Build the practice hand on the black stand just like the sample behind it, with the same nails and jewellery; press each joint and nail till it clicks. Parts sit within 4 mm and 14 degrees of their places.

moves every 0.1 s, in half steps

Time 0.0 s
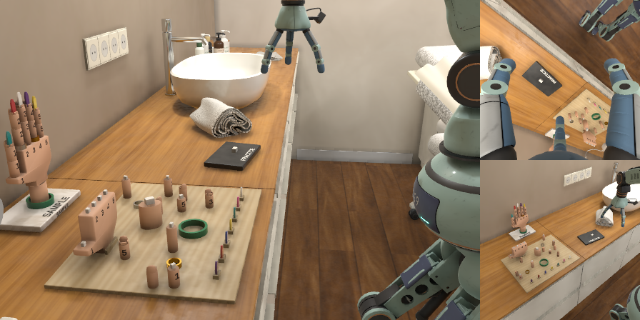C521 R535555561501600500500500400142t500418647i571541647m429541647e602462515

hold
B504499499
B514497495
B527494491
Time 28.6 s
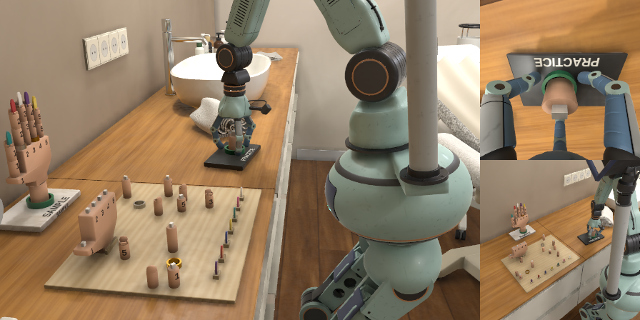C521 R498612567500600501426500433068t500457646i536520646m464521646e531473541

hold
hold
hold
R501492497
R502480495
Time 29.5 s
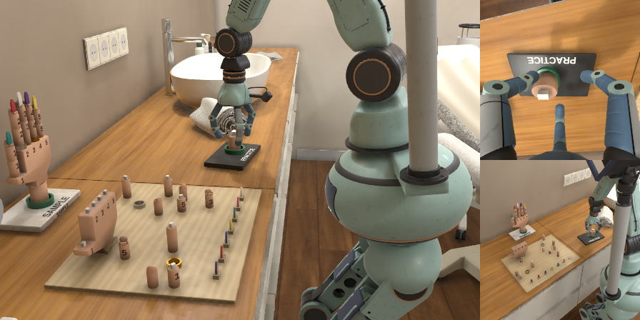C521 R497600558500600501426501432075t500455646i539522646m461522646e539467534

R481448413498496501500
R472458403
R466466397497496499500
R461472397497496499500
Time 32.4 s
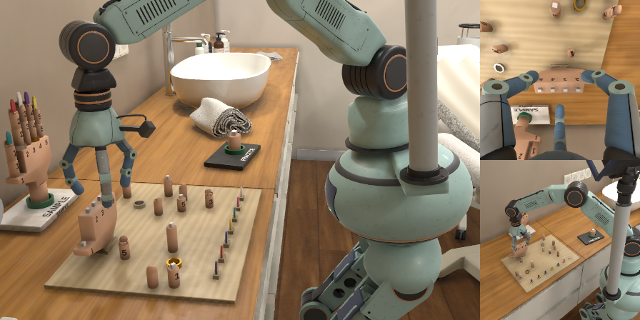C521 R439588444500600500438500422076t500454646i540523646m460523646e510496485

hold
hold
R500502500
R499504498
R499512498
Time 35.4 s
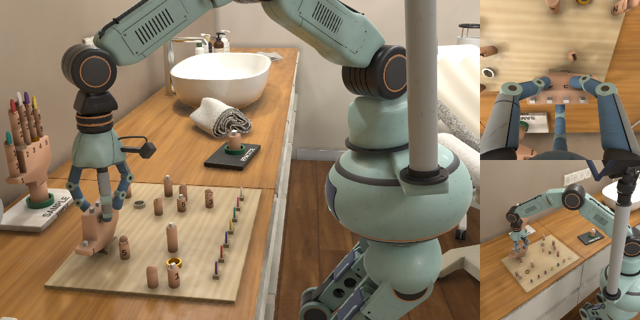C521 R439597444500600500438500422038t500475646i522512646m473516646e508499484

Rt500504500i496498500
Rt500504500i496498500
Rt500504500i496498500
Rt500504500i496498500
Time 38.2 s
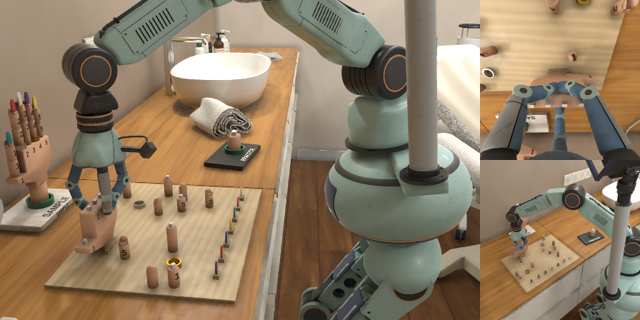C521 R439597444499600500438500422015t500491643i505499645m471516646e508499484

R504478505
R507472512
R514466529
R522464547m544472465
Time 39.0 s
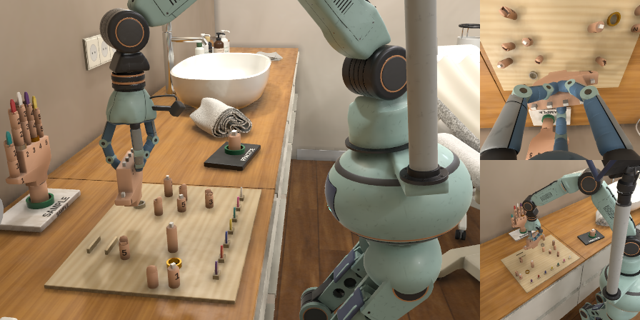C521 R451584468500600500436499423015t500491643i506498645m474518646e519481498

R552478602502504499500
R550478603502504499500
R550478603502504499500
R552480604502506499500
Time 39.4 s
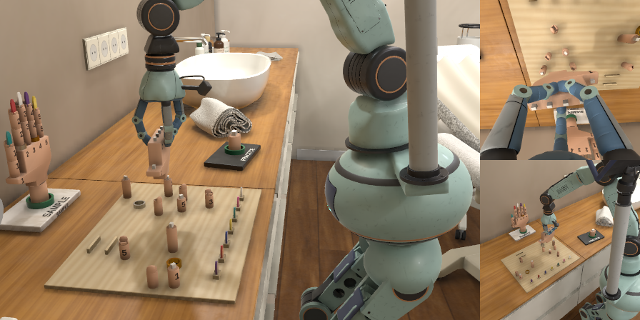C521 R463580490499600500433499425015t500491643i506498645m474518646e531470510

R552482602501506497500
R552482604501506497500
R550484603502506499500
R550484605502506499500
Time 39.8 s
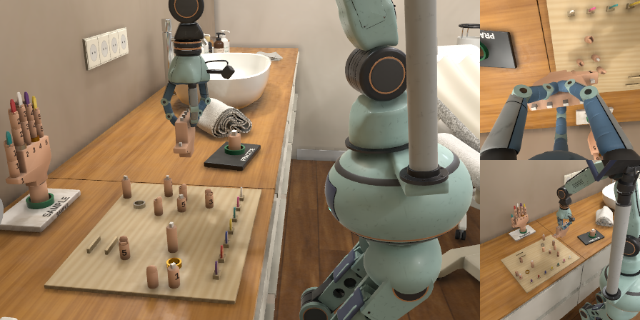C521 R474576513499600499430499428015t500491643i506498645m474518646e544464518

R552486602502504499500
R552486602502504499500
R550488605502506499500
R551490606
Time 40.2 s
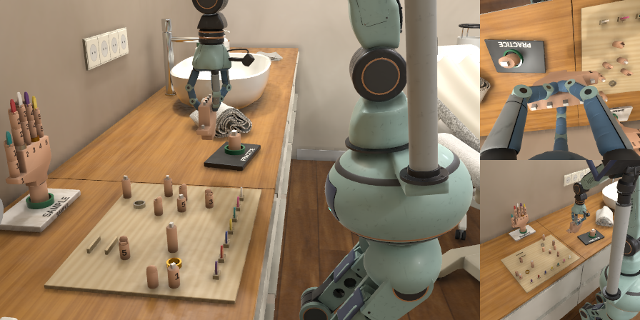C521 R486574535499600499428499431015t500491643i506498645m474518646e555460522

R550492603504504498500
R547494597504504498500
R544498590502504499500
R538502580
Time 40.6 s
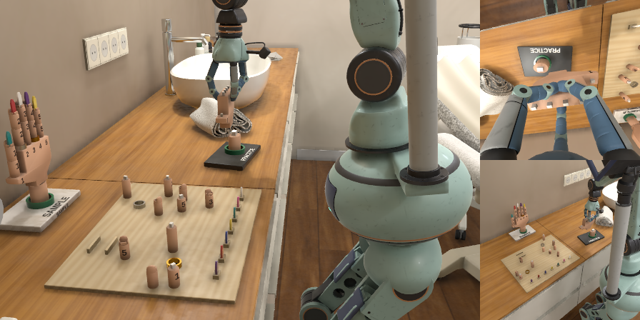C521 R497573555499600499426499433015t500491643i506498645m474518646e559459523

R530504566
R522506547
R512506530
R507504517502502499500
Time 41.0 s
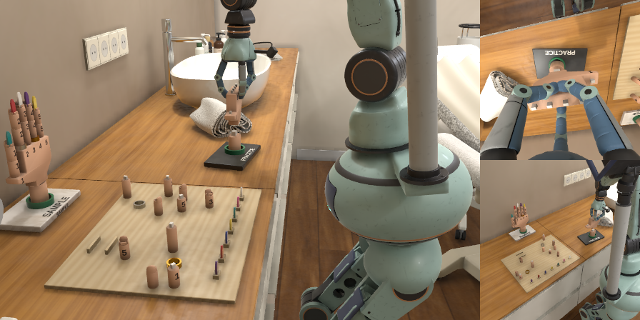C521 R501574564499600499426499433015t500491643i506498645m474518646e558460525

hold
R501500502502500499500
hold
hold
hold
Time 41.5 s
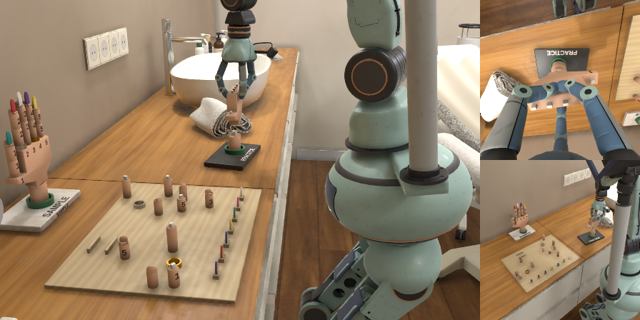C521 R501575565500600500425500434015t500491643i506498645m474518646e558460525

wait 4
R500500500
hold
hold
hold
R500502500500504500500
R499506498500508500500
R497510499501514502500
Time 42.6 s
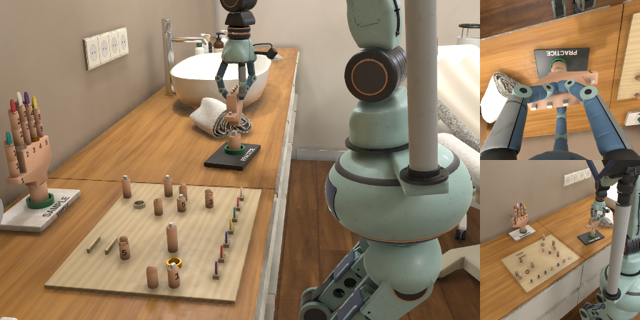C521 R501575565500600500423500436015t500491643i506498645m474518646e558460525

R497514499499520503500
R497516499499518503500
R497518499501514502500
R499518498501508502500
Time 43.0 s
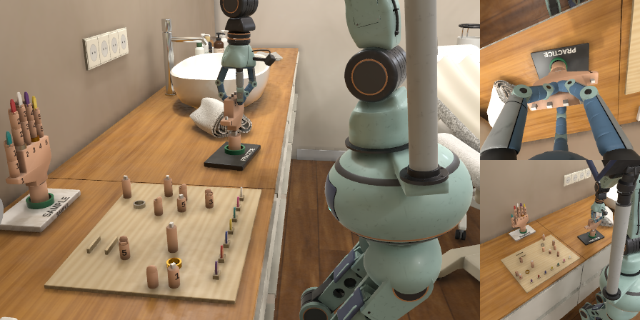C521 R500579565498600501416499446015t500491643i506498645m474518646e556460526

R502518499
R500512500
R500506500
R500504500
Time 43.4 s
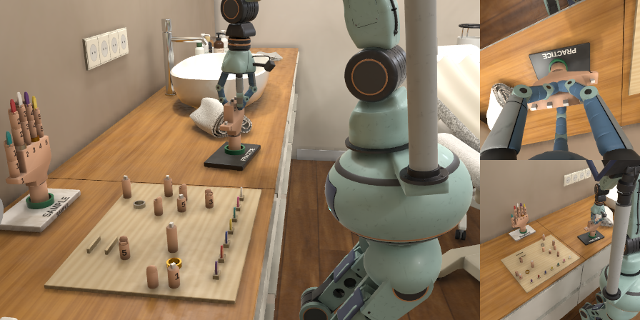C521 R500582564498600500415499447015t500491643i506498645m474518646e554461527

hold
hold
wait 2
R500502500
R500504500
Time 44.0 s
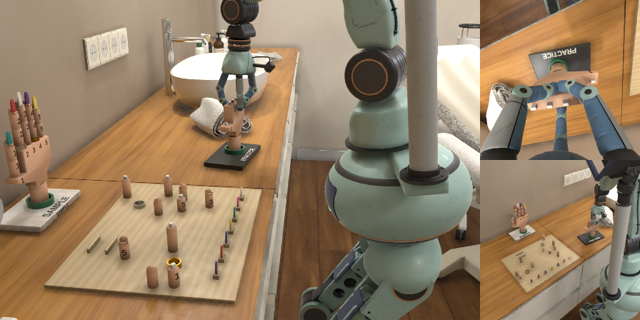C521 R500583564498600500415499447015t500491643i506498645m474518646e554461527

R500510500
R500514500
R502520499
R502528499
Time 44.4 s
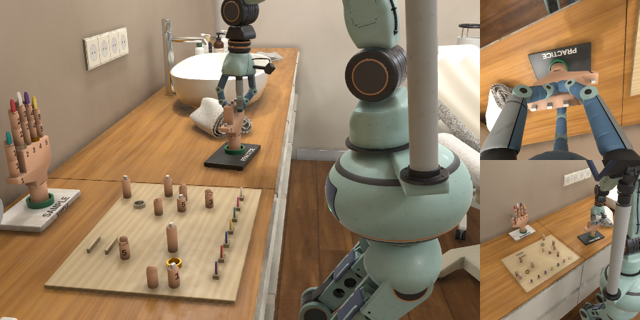C521 R500584564497600501415498447015t500491643i506498644m474519645e553461528

R500530500499500498500m543472466
R502528499m542472467
R502524499
R501518497t500527479
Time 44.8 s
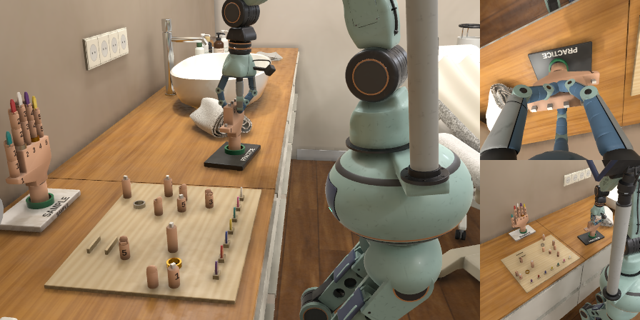C521 R500584565497600502415498447015t500492642i506498644m475519645e553461528

R501508497
R501498497
R501494497
R501490497
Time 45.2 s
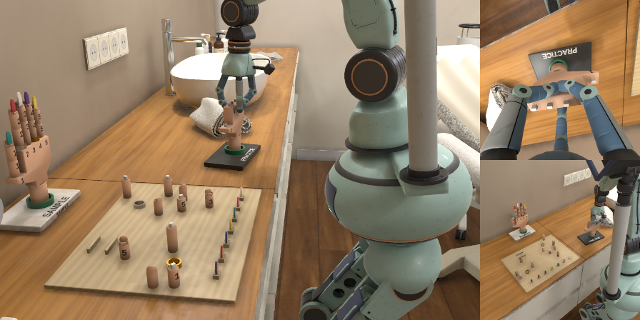C521 R500584565498600501415499448015t500491642i506498645m475519645e553461528

hold
hold
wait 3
Rt500515491i476489482m525483488
Rt500501500i499500500m501500500
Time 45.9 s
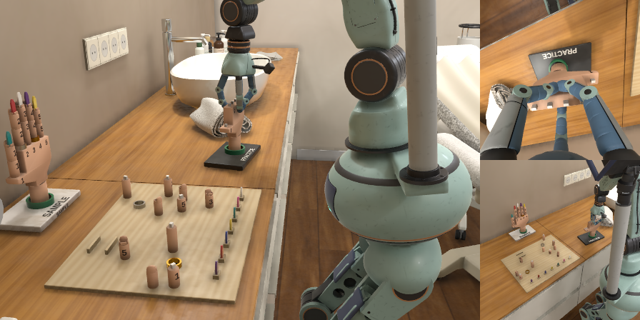C521 R500583565498600501415499447016t500491643i506498645m474519646e553461528

Rt500498500i502501500m499501500
Rt500496499i503502499m497502499
R500498500t500488501i513509500m492503500
Rt500474503i527519501m479509500
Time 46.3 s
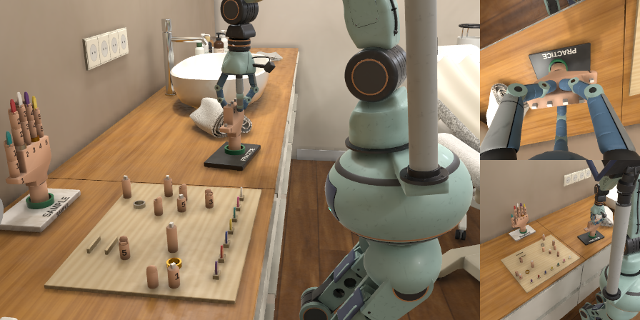C521 R500583564498600501415499447026t500485643i511501645m470522646e554461527

Rt500471503i530521501m477510500
Rt500478502i521516501m487505500
Rm499499500
Rm506496500
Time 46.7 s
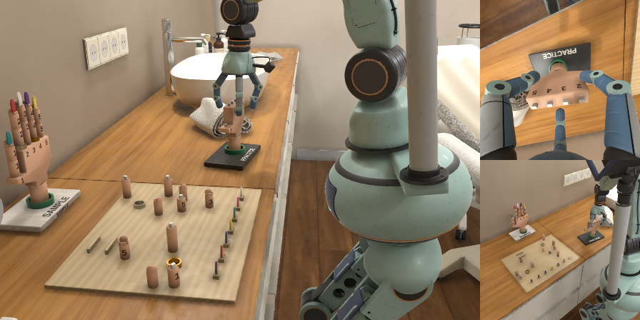C521 R500583564498600501415499447080t500455647i539522647m452528647e554461527

Rt500498500m508495500
Rm507496500
hold
hold
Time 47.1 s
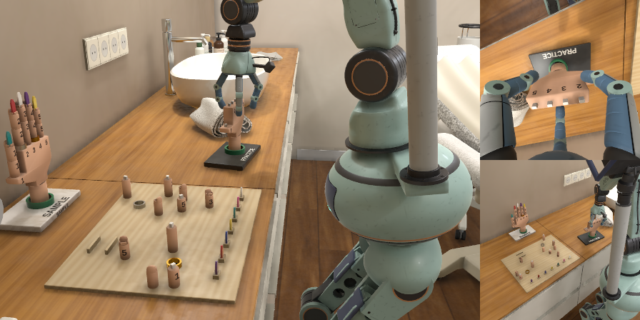C521 R500583564498600501415499447076t500454647i539522647m460524647e554461527

R499492498m501499500
R500484496
R497476484500502500500
R495470467500504500500t500506500i494497500m505497500
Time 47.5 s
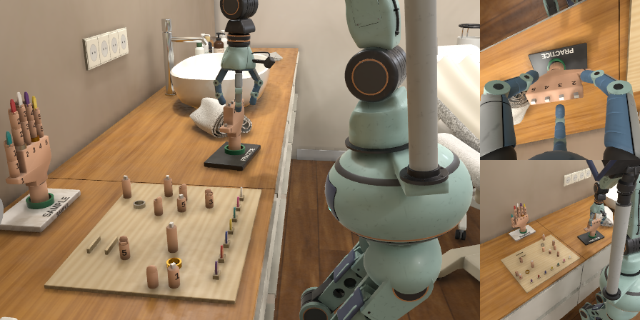C521 R500579562498600501414499448076t500454647i539522647m460523647e556460526

R489470444500506500500t500512500i489494500m510494500
R486476421499508498500t500512500i489494500m510494500
R482486406497510499500t500513500i489494500m510494500
R479496394497512499500t500513500i489494500m511494500
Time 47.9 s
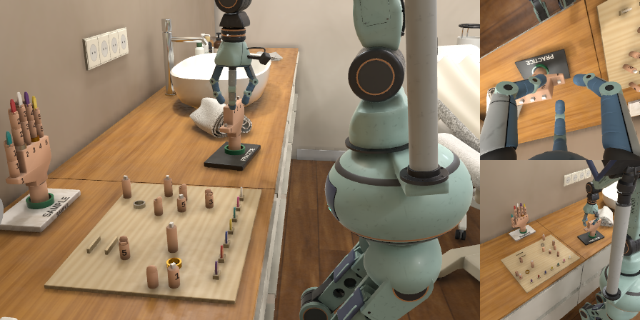C521 R496574544499600501411500454047t500469647i527515647m471517647e562459521

R481504387497516499500t500506500i495497500m510494500
R481510387497518499500t500505500i495497500m505497500
R480514385497518499500t500502499i498499499m501499499
R480516385496518500500t500507498i492495497m505497498
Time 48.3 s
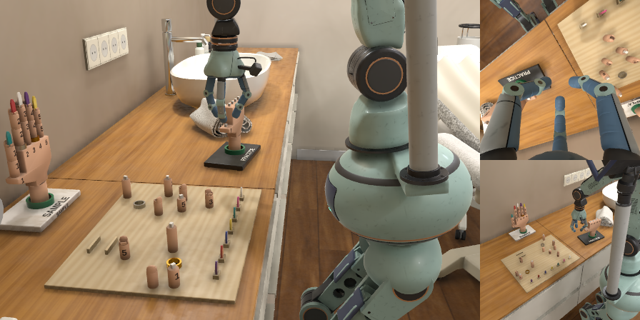C521 R492576519500600502406500466033t500476647i521512647m478513646e561459520

R481518387496520500500t500501500i499499500m502499500
R481520387497522499500
R480522385497522499500
R478524386496522502500i501501500
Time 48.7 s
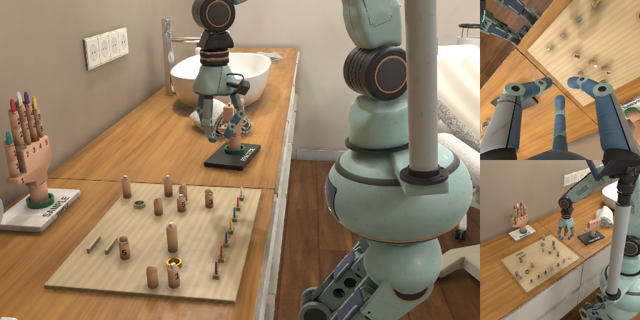C521 R488580494500600501402501482030t500477647i520511647m480512647e551461516

R480526385496522502500
R481526387497522499500
R480526389497522499500
R479528387496522502500
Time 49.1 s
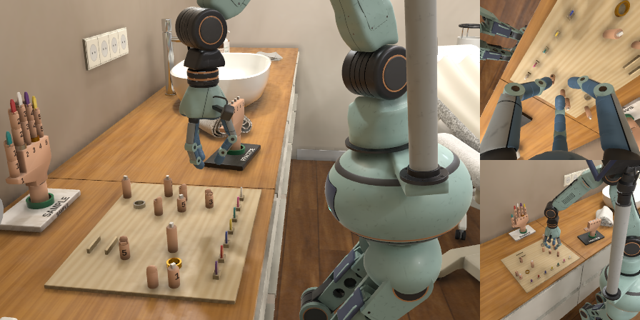C521 R483586470500600501400500499030t500477647i520512646m480512647e540466506

R480530385496520502500
R481530387498520501500
R480530389498520501500
R480532391498518501500
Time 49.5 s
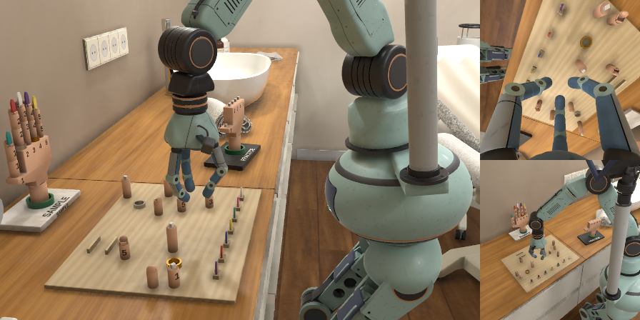C521 R479591449500600501401500512030t500477647i520512646m480512647e531474492

R480534391498516501500
R482532399498514501500
R484530409498512501500
R486528419497508499500
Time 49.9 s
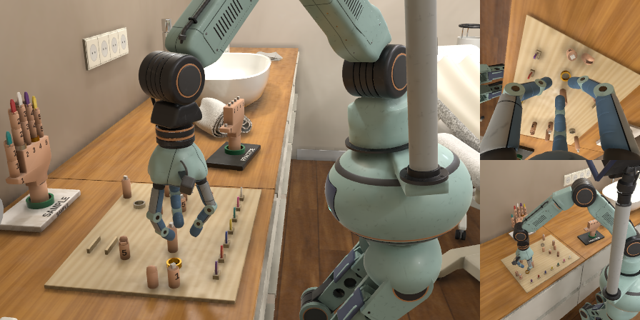C521 R475599424500600501403500524030t500477647i520512646m480512647e524486478

R488524436496506502500
R491520454498504501500
R495512472498502501500
R496506484498502501500
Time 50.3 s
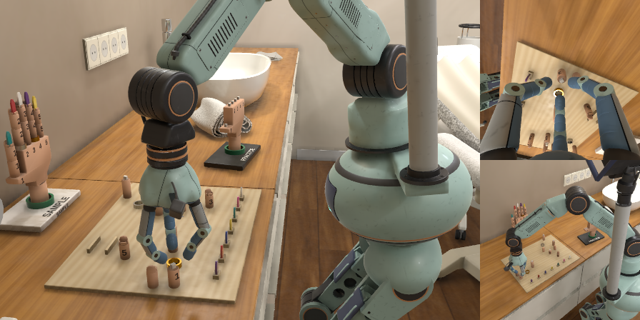C521 R473602415500600500404500526030t500477647i520512646m480512647e522493471

hold
R499502498
hold
R500500500
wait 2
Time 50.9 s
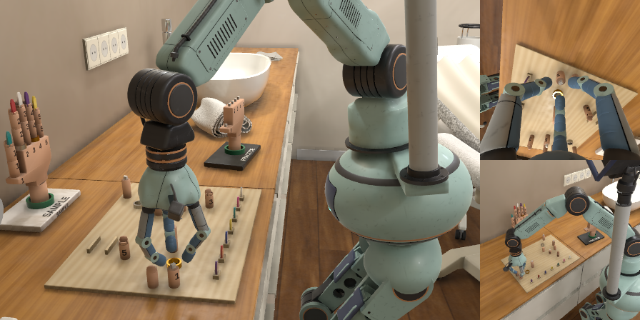C521 R473602415500600500404500527030t500477647i520512646m480512647e522494470

hold
R500502500
R498504501500498500500
R498510501500496500500
R497516499
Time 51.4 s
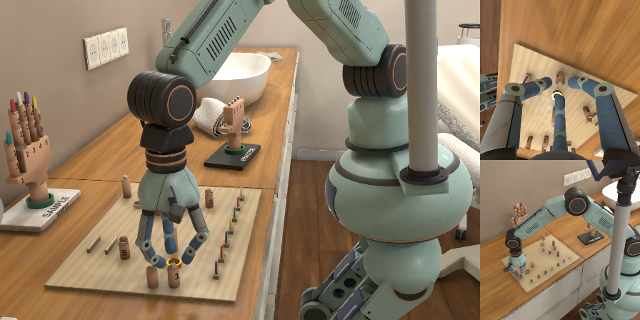C521 R473604415500600500403500525030t500477647i520512646m480512647e521494470

R497526499500498500500
R498532501500498500500
R500526500
R500516500
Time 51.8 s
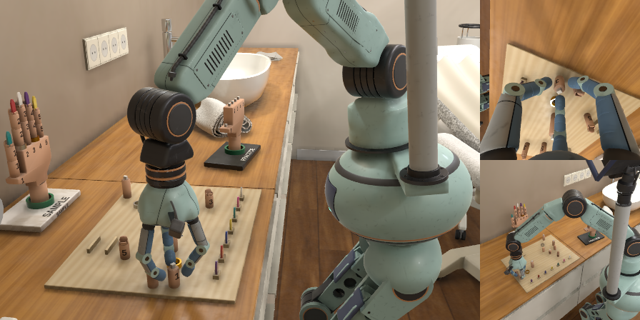C521 R472609415500600500403500524030t500477647i520512646m480512647e520497468

hold
hold
Rt500505500i496498500m504497500
hold
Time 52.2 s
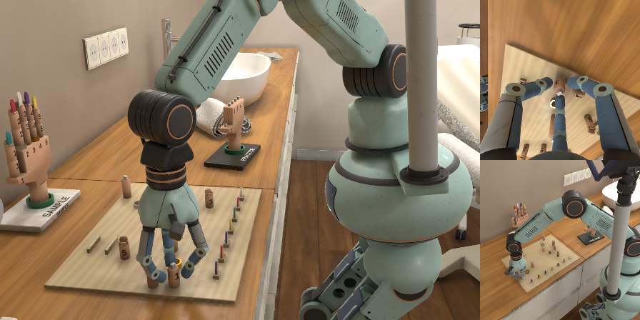C521 R472610415500600500403500524026t500479647i518511647m482510647e519498468

Rt500506500i496498500m504497500
Rt500506500i496497500m505498500
Rt500505500i496497500m505498500
Rt500506500i496497500m505498500
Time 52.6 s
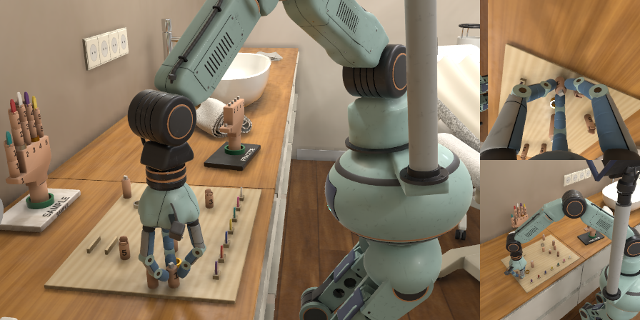C521 R472610415500600500403500524016t500485647i515508647m486508647e519498468

Rt500505498i494497497m506496497
Rt500515491i482490488m518489488
Rt500523485i472484478m528483478
Rt500525484i470482476m531482475
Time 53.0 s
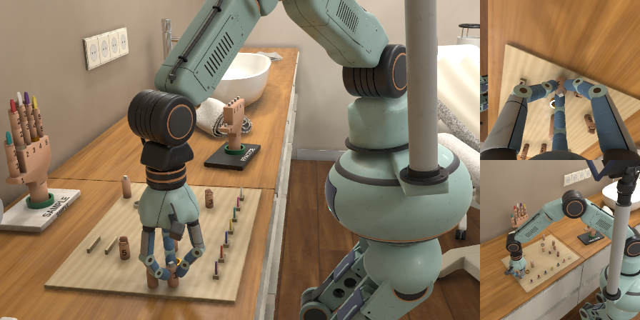C521 R472610415500600500403500524012t500487646i513508646m487507646e519498468

Ri471483477m531483475
hold
hold
R501494502
R500486506
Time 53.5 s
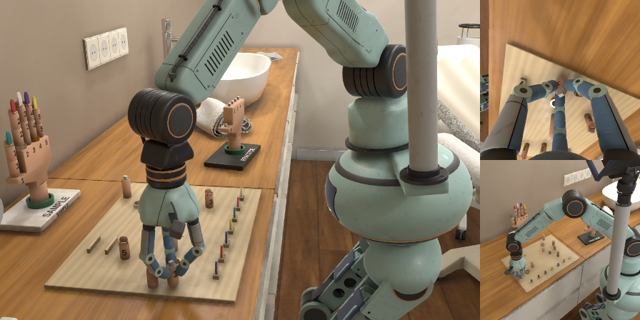C521 R472609415500600500403500524012t500488646i513508645m487507646e520497469

R504474520500498500500
R507464536
R508456560500496500500
R509452579500494500500
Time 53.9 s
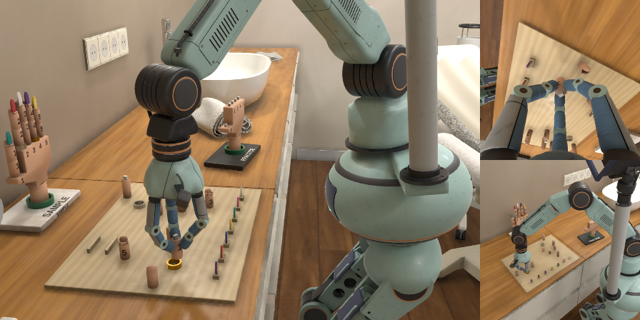C521 R474601425500600499402500522012t500488646i513508645m487507646e522489475

R513452592502492499500
R515456602502492499500
R515460609502490499500
R515462609502488499500
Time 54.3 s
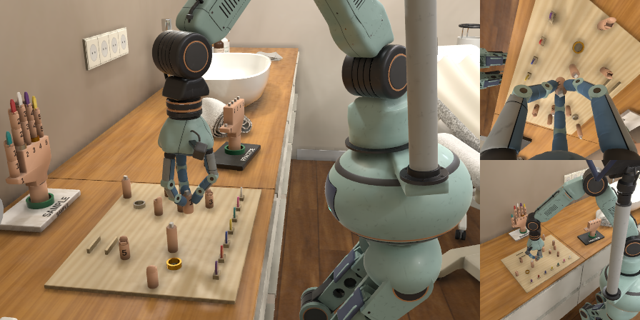C521 R477591448499600499401499515012t500488646i513508645m487507646e529476490

R515464609502488499500
R516466610502488499500
R517468612502488499500
R515470613502488499500
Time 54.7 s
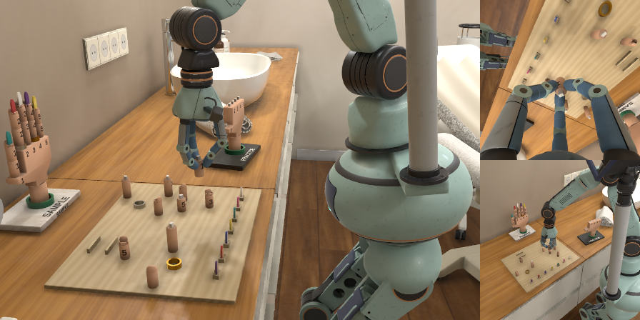C521 R481584472499600499400499505012t500488646i513508645m487507646e538467505

R514472611502488499500
R516472610502486499500
R516474615502486499500
R515476613504488498500
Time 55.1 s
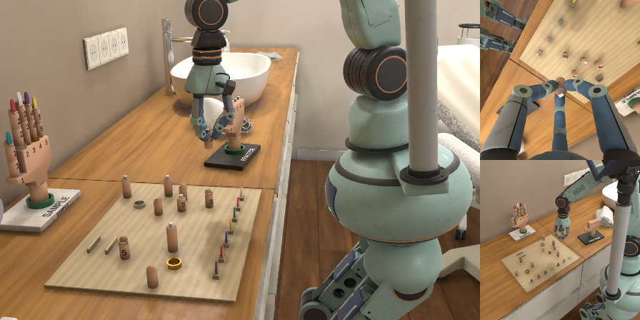C521 R484578496499600499400499495012t500488646i513508645m487507646e549462515

R515476613504488498500
R516478615502488499500
R516482615502488499500
R516482615502490499500
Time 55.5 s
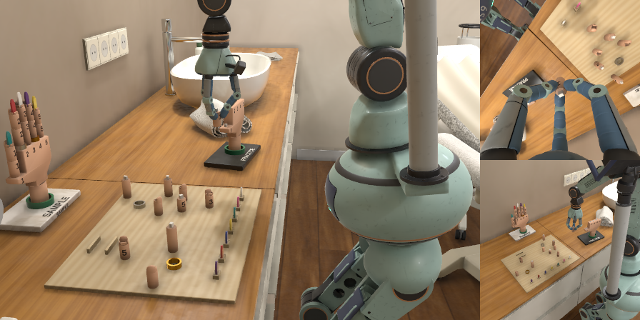C521 R488574521500600499401500486012t500488646i513508645m487507646e558460520

R515486613504492500500
R514492611504492500500
R512502597502492499500i471483478m531484475
R511510582502494499500
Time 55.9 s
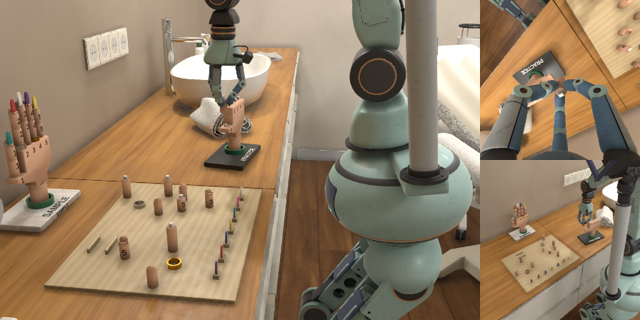C521 R492573543500600499402499481012t500488646i513508645m487507646e559459522

R506518560
R503524538
R501522519
R500514506
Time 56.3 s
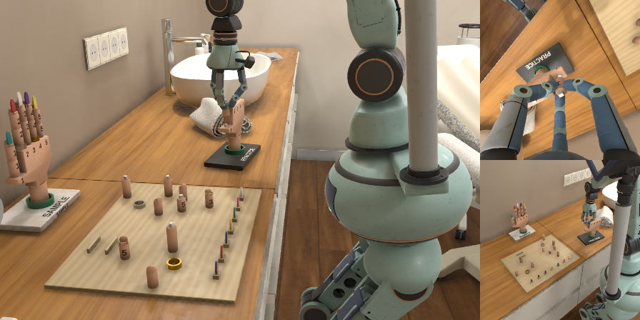C521 R492577550500600499402500480012t500488646i513508646m487507646e556460524

hold
R500502500
R500502500
hold
hold
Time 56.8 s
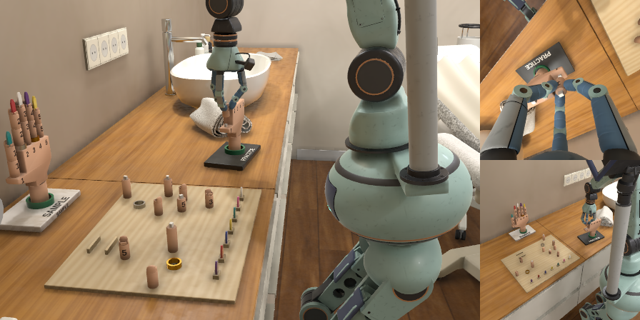C521 R492578550500600500402500480012t500488646i513508646m487507646e555460524

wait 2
R500502500500498500500
R500504500
R501510502501498502500
R499512503501496502500
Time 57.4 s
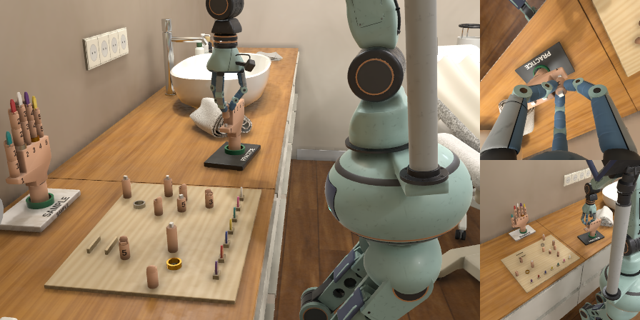C521 R493579551499600500402499479012t500488646i513508646m487507646e554460524

R499514503499496503500
R501516502
R500520500
R500520500
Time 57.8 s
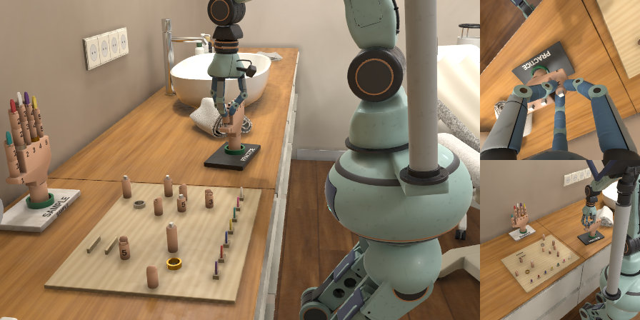C521 R492583551498600500403498477012t500488646i513508646m488507646e552461525

R500520500
R500518500
R500516500
R500522500
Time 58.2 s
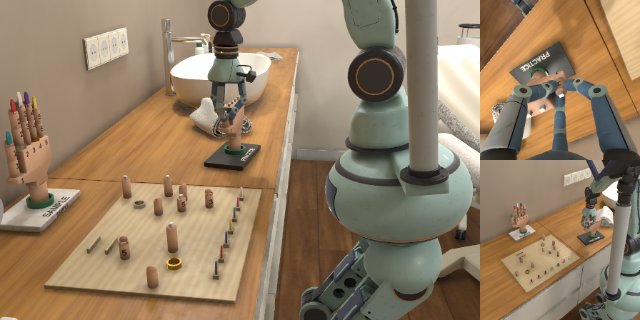C521 R492585551498600500403498477012t500488646i513508645m488507646e550462526

Ri471483477m529483477
R500516500
R500508500
R500500500
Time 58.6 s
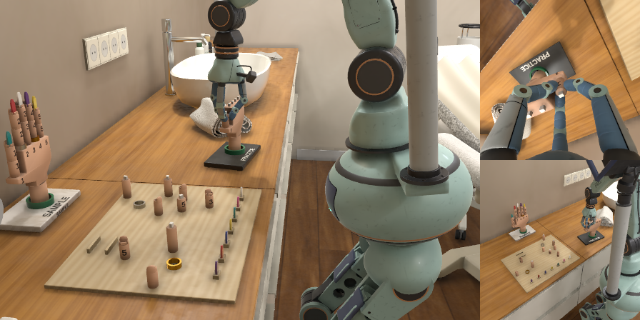C521 R492585551498600500403498477012t500488646i513508645m487507645e551462526

R500496500
R500494500
R500494500
R500494500
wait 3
Rt500513493i484491490m517491490
Rt500501500i499500500m501500500
Rt500498500i502501500m498501500
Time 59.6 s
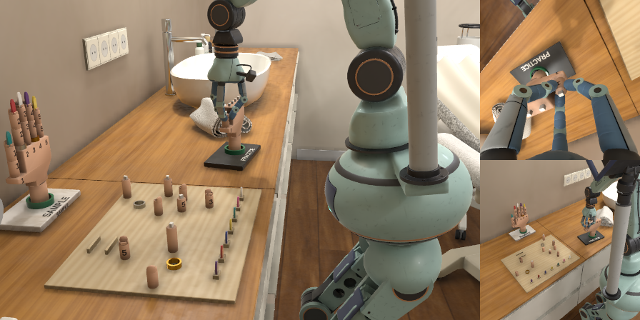C521 R492585551498600500403498477014t500487646i514508646m487508646e551462526

Rt500496500i503502500m497502500
Rt500492499i505503499m495503499
Rt500491500i506504500m494503500
Rt500494500i503502501
